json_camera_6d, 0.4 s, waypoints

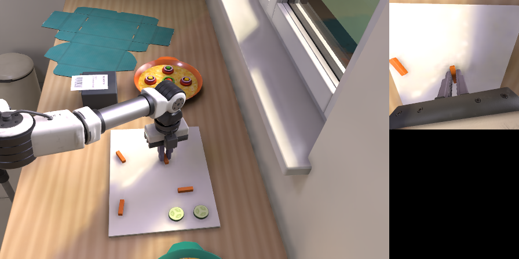R -86 75 1019, -11 70 71, 92 -21 34, 11. Base. Camera 815, 10 -69 -71
{"arm": {"position": [-0.086, 0.075, 1.019], "rotation": [-0.388, -0.683, 0.618, 0.916, -0.208, 0.344], "gripper": 0.011}, "base": [0.000, 0.000, 0.000]}

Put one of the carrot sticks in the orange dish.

{"arm": {"position": [-0.078, 0.009, 1.019], "rotation": [-0.221, -0.711, 0.668, 0.969, -0.086, 0.230], "gripper": 0.010}, "base": [0.000, 0.000, 0.000]}
